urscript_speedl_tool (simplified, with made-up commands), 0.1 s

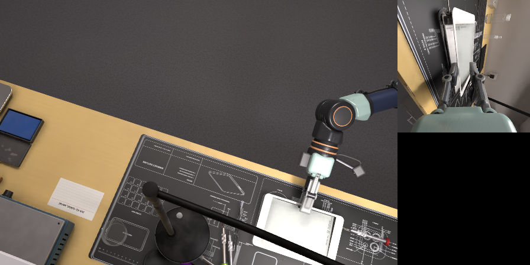R 263 924 191, -27 48 -84, -15 -88 -45, 25. Base. Camera 962, 0 92 39, 100 0 0

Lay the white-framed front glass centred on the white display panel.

speedl(in_tool([0.002, -0.018, -0.012, 0.65, 0.00, 0.00]), a=5)
rq_move(189)
set_base([0.000, 0.000, 0.00])
